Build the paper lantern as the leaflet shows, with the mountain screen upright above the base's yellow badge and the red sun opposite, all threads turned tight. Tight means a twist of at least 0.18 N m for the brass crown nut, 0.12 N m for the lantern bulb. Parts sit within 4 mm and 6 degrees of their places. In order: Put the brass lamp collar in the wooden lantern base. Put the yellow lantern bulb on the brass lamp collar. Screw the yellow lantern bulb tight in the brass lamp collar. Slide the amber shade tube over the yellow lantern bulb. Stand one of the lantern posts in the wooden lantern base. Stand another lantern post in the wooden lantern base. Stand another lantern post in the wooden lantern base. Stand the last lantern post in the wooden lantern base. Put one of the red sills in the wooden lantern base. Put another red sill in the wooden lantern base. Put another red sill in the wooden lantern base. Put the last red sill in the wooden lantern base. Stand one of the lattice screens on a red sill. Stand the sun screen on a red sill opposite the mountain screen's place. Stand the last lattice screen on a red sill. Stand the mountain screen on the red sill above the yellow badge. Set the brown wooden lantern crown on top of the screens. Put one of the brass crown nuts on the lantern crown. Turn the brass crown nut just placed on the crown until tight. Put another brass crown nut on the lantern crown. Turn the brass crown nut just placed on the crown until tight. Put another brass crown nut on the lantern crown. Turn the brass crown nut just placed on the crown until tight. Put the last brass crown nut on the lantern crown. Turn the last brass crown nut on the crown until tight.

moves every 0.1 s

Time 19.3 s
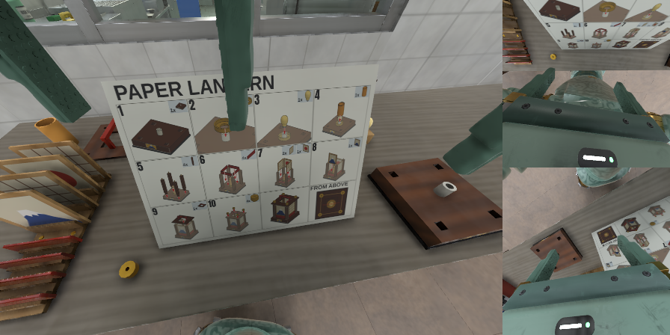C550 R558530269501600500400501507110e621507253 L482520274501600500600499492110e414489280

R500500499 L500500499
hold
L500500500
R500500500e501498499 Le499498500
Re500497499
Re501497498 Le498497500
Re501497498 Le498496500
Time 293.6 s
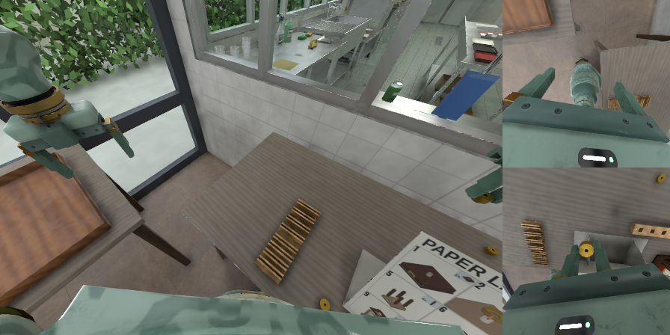C550 R615577291499600501595501469026e638539224 L414575309500600500586500550110e365532257

B490492485
B485487477
B481483470
B476479464
B472477458
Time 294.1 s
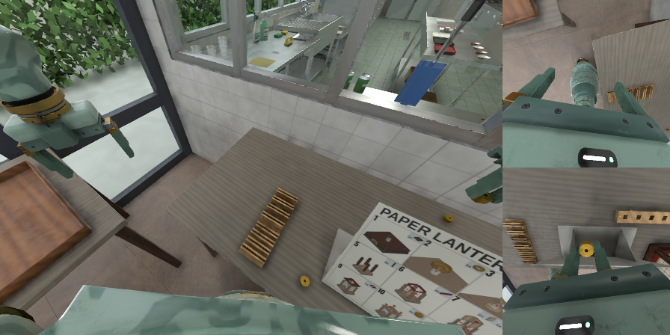C551 R615577291499600501595501469026e637539227 L414575309500600500586500550110e364532256

B469474453
B466472449
B464471446
B463470444
B462469443
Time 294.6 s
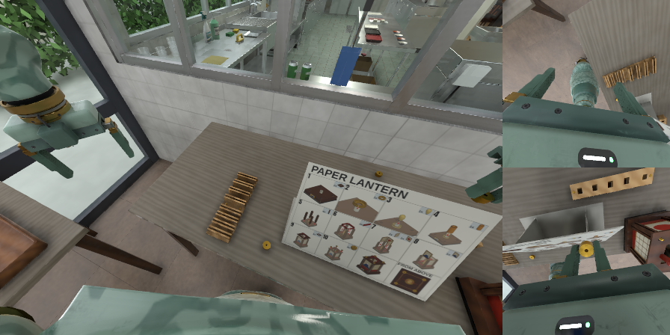C550 R615577291499600501595501469026e636539229 L414575309500600500586500550110e363532256

B463470444
B464471447
B466472449
B469475453
B472477457
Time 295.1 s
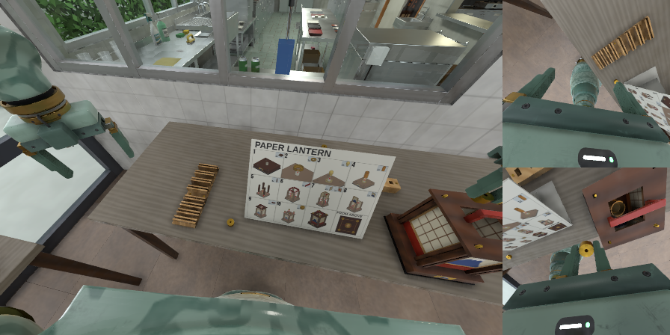C550 R615577291499600501595501469026e636539228 L414575309500600500586500550110e363532257

B476480464
B481483470
B486487477
B490491485
B495496493
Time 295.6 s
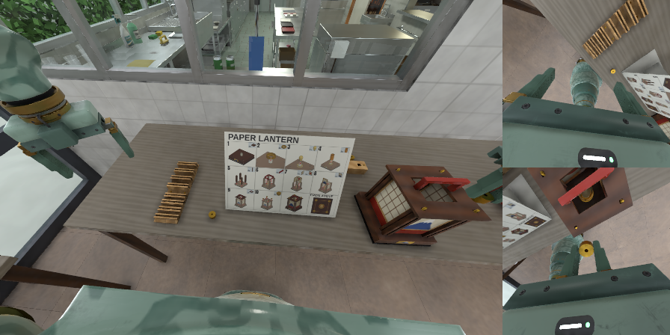C550 R615577291499600501595501469026e638539225 L414575309500600500586500550110e365532257

hold
hold
hold
hold
hold
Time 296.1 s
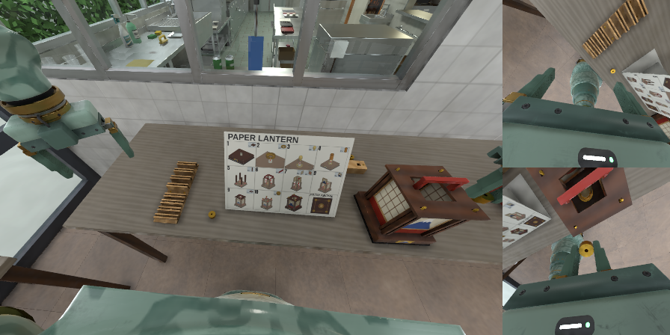C550 R615577291499600501595501469026e638539224 L414575309500600500586500550110e365532257

hold
hold
R498502504500496500500
R496505508500492500500
R494509512500489500500
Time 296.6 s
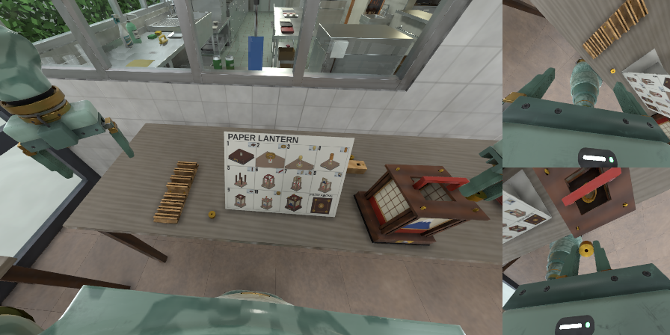C550 R614579294499600501597501476026e638538226 L414575309500600500586500550110e365532257

R493512514500486500500
R493517514500486500500
R494521512501488500500
R496520508501492500500
R498517503500496500500
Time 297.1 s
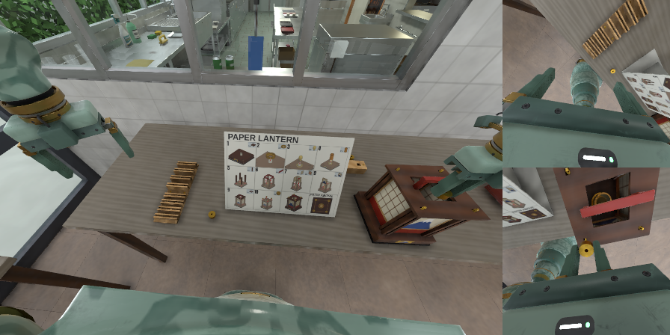C550 R611589300499600501600501497026e638539232 L414575309500600500586500550110e365532257

R499512500
R500507500
R500503500
hold
R500500499
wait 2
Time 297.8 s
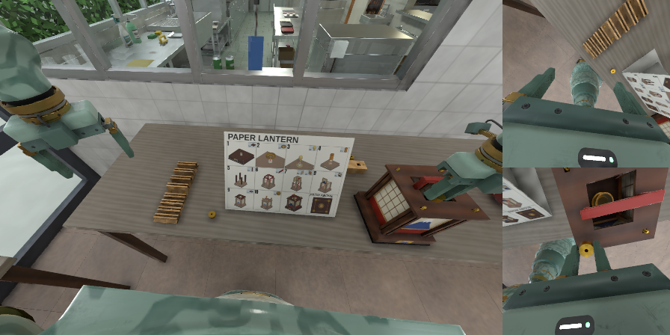C550 R611592300499600501600501497026e638539232 L414575309500600500586500550110e365532257

hold
hold
R499500498501500500500
R498500496
R498501496
R499501496
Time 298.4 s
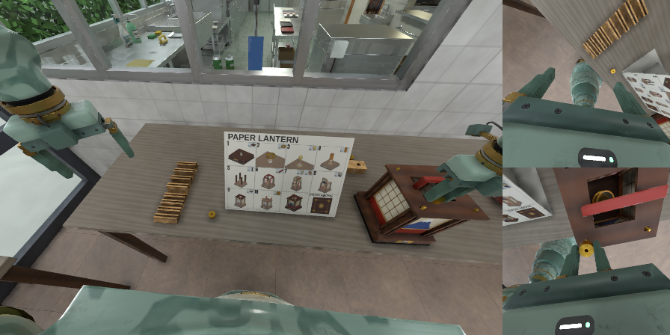C550 R610593299499600502600501497026e638540231 L414575309500600500586500550110e365532257

R499501496
R499501496
R499503498
R499505499
R500505500
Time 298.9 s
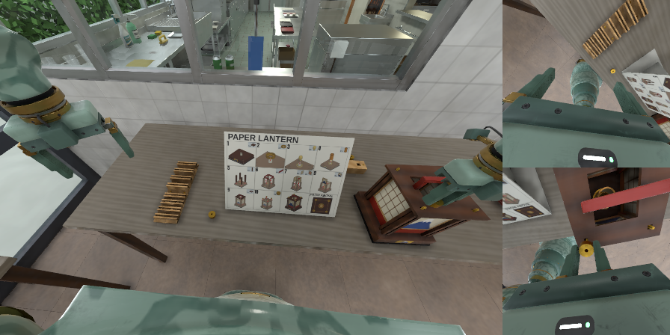C550 R610595297499600501600501497026e638540230 L414575309500600500586500550110e365532257

R500504500
R500504500
R500505500
R500505500
R500505499
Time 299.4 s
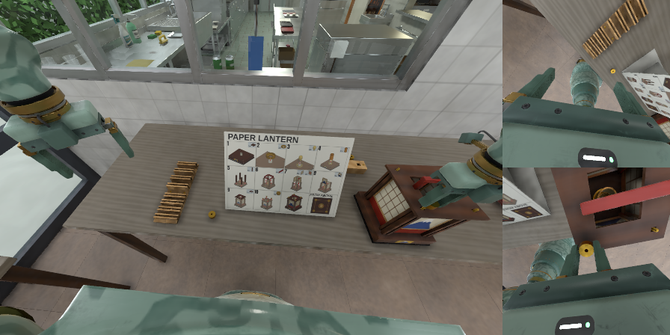C550 R610598298499600501600501497026e638540230 L414575309500600500586500550110e365532257

R500505499
R500505499501500499500
R500504500
R500504500
R500505500
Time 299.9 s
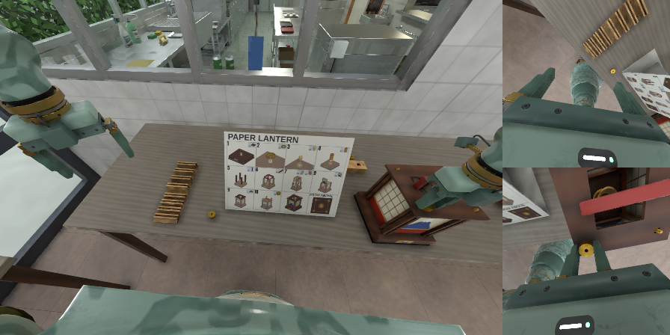C550 R610600298500600502600500497026e638541230 L414575309500600500586500550110e366532257

R500505499
R500500500
hold
hold
R500500499
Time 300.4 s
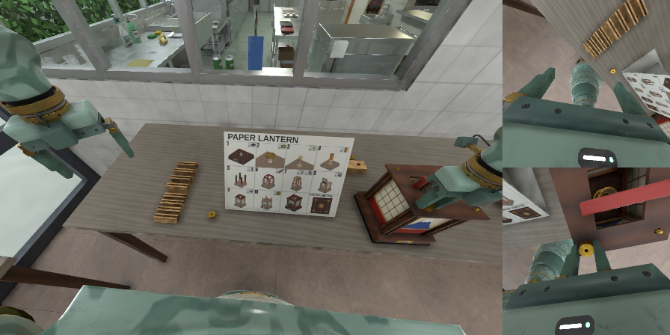C550 R610600298500600502600500497026e638541230 L414575309500600500586500550110e365532257

hold
hold
R500500499500520501500
R500500499500541501500
R500500499500549502500
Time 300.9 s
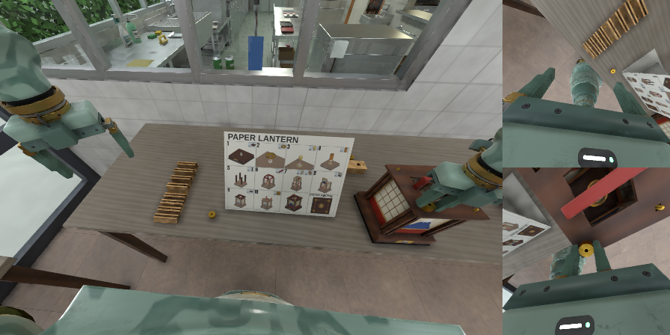C550 R610600297500600502591501459026e638541230 L414575309500600500586500550110e365532257

R500500500500550502500
R500500500500550502500
R499501500500550502500
R499501499501549502500
R500501499501550501500
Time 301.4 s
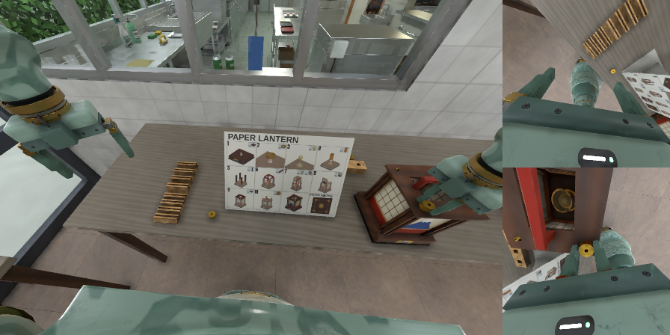C550 R610600297500600502520502402026e638541230 L414575309500600500586500550110e365532257

R500501500500550501500
R500501500500549502500
R500501500501549502500
R500501499501549501500
R500501499500550501500
